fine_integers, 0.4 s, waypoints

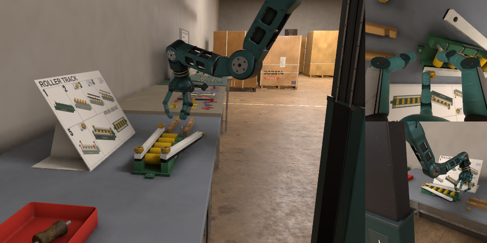R 436 -218 104, 7 22 -97, 31 92 23, 44, tips 0 -30 153, 27 15 153, -26 15 152. Base. Camera 346 901 349, 7 -97 -23, -100 -7 0
43553,-21841,10382,4921,30446,3604,4390,0,-2987,15272,2654,1533,15279,-2619,1512,15243,0,0,0

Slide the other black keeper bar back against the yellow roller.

43236,-23065,10382,4932,30451,3517,4299,0,-2983,15275,2630,1561,15285,-2636,1549,15252,-17,0,-13
